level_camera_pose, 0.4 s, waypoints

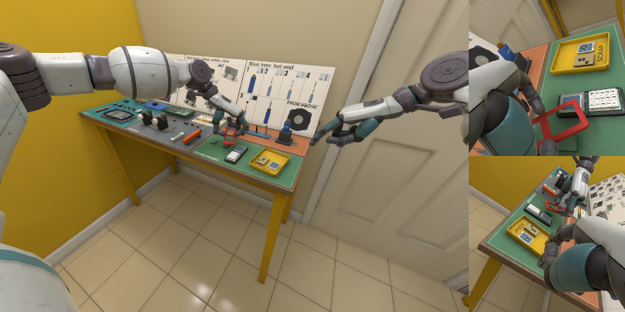R 319 296 443, -10 99 5, -87 -11 49, 0, tips 44 96 117, 40 136 150, 7 50 80. L -16 357 626, 1 100 -6, -100 1 4, 25, tips 24 -27 133, 26 -89 135, 9 -55 79. Camera 399, 0 59 81, 100 0 0
R580574361490599505413489549000t500500500i500500500m500500500 L496589406501600494400501504025t500500500i500500500m500500500

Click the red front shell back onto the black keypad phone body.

Ri500499500 L500589396498600493406501533009t501490497i501510497
